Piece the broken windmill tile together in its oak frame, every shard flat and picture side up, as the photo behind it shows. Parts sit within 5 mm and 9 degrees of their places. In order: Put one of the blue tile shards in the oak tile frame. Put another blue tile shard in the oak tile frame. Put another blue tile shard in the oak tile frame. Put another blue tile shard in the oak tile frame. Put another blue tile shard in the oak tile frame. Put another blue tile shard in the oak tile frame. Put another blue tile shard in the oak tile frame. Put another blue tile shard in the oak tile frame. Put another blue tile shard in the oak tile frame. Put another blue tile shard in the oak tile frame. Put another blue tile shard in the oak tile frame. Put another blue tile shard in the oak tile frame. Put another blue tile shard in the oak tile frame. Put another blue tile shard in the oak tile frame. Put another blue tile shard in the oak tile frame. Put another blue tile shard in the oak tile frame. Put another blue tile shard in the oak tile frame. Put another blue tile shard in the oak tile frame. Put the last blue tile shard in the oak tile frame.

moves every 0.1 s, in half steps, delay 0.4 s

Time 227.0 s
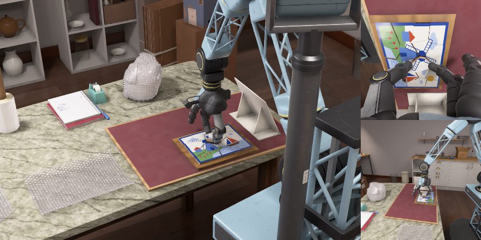C532 R522769648501600499462501592039t500466676i530605671m500529678r470605671e547610581

hold
hold
Rt500502500m500496499
Rt500501500m500499500
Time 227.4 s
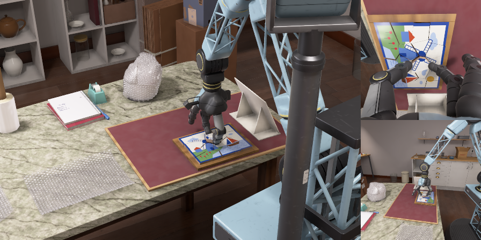C532 R522770648501600499462501592039t500466676i530605671m500529678r470605671e546610581

Rt500499500m500501500
Rm500501500
Rt500499500m500501500
Rt500498500i500501499m500502500r500501499
Ri500510494m500504500r500510494
Rt500499500i500515490r500514491
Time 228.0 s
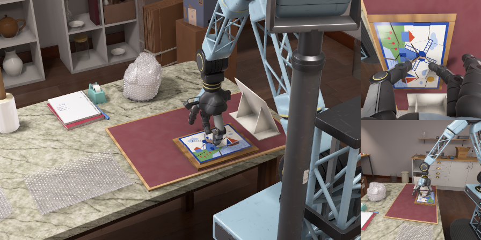C532 R522770648501600499462501592042t500466676i530605671m500530678r470605671e546610581

Ri500515490r500514490
Ri500510492r500509492
Ri500506495r500505495
Rr500503497
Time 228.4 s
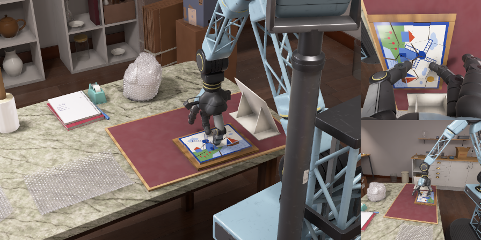C532 R522770648501600499462501592045t500464676i530610668m500533678r470611668e546610581

Ri500505496r500503497
Ri500504496r500503497
Ri500502498r500503497
R500496500t500496500m500503500r500505496
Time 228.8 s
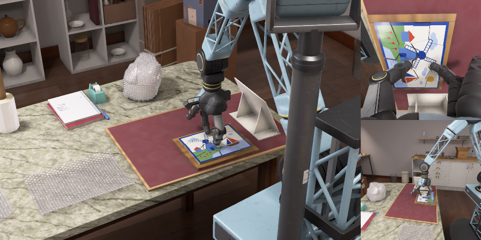C532 R522770648501600500462501592047t500464676i530621660m500534678r470618663e546610581

R500490500t500493500m500507500
R500484500t500490500m500510500r500505496
R500478500t500490500m500510500r500505496
R498468498r500504496
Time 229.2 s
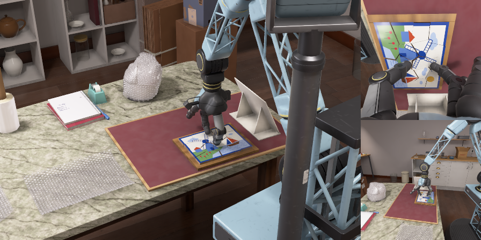C532 R522770648501600499462501592047t500464676i530625657m500534678r470616665e547610581

R498454496t500495500
R499432492r500504496
R497406490r500503497
R495382485500500502500
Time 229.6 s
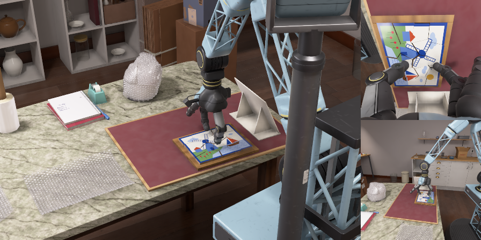C532 R522766648501600500462501592066t500455676i530624657m500544678r470621660e548608577

R496368483
R496372483r500503497
R495388485
R495414489r500503497
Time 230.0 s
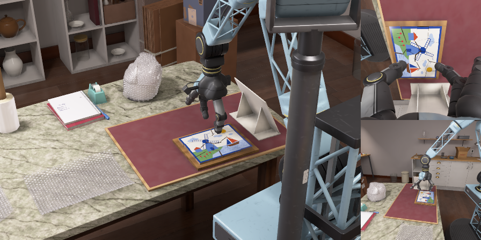C532 R522749646501600500462500592071t500452676i530624657m500546678r470620661e556601564

R497442494r500503497
R498470496r500506495
hold
R500498500
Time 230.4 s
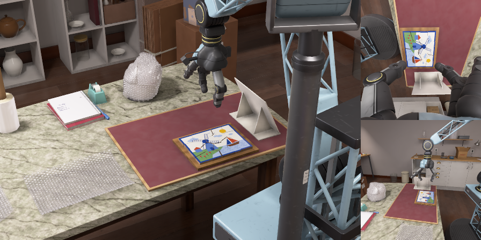C532 R521723643500600500462500593072t500451676i530624657m500546678r470619662e565597551

hold
hold
hold
hold
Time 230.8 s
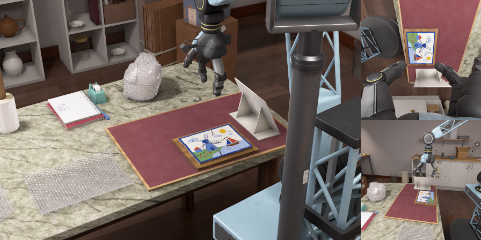C532 R520717642500600500462500593072t500451676i530624657m500546678r470623659e567596549

hold
hold
hold
hold
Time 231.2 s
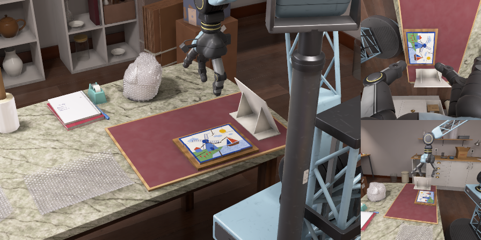C532 R520717642500600500462500593072t500451676i530624657m500546678r470624657e567596549

hold
hold
hold
hold
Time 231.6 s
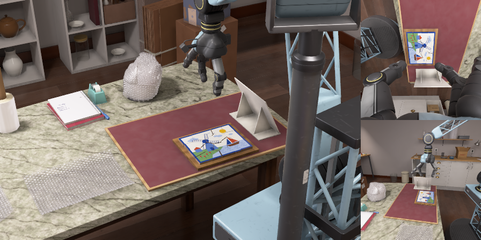C532 R520717642500600500462500593072t500451676i530624657m500546678r470624657e567596549

done
